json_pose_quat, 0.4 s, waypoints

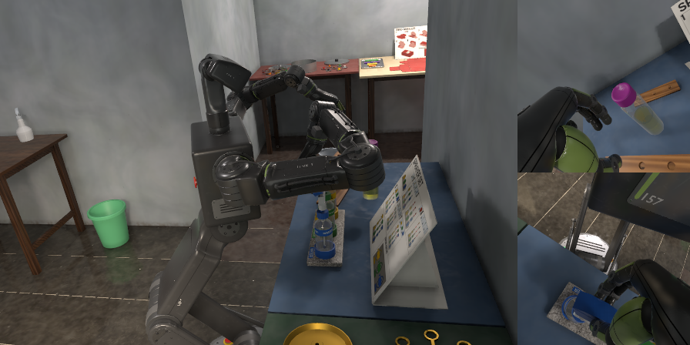R 280 -92 1056, 30 -24 -92, -88 30 -37, 19, tips 14 30 124, 24 64 125, 6 65 125, -10 43 56, -22 42 51. L 449 290 1116, 10 -3 -99, -97 21 -11, 39, tips 15 -20 124, 24 -74 125, 6 -74 125, -10 -40 66, -21 -39 60. Base. Camera -7 -1217 1642, 10 91 -41, 98 -15 -11
{"right": {"position": [0.280, -0.092, 1.056], "rotation": [0.059, -0.559, 0.805, -0.188], "gripper": 0.019, "thumb": [0.014, 0.030, 0.124], "index": [0.024, 0.064, 0.125], "middle": [0.006, 0.065, 0.125], "ring": [-0.010, 0.043, 0.056], "little": [-0.022, 0.042, 0.051]}, "left": {"position": [0.449, 0.290, 1.116], "rotation": [0.033, -0.627, 0.777, -0.043], "gripper": 0.039, "thumb": [0.015, -0.020, 0.124], "index": [0.024, -0.074, 0.125], "middle": [0.006, -0.074, 0.125], "ring": [-0.010, -0.040, 0.066], "little": [-0.021, -0.039, 0.060]}, "base": [0.000, 0.000, 0.000]}

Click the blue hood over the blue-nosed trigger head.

{"right": {"position": [0.289, -0.096, 1.054], "rotation": [0.021, -0.568, 0.812, -0.133], "gripper": 0.004, "thumb": [0.017, 0.060, 0.112], "index": [0.021, 0.049, 0.119], "middle": [0.005, 0.050, 0.118]}, "left": {"position": [0.450, 0.289, 1.116], "rotation": [0.033, -0.627, 0.777, -0.042], "index": [0.024, -0.073, 0.125], "ring": [-0.010, -0.041, 0.067]}}
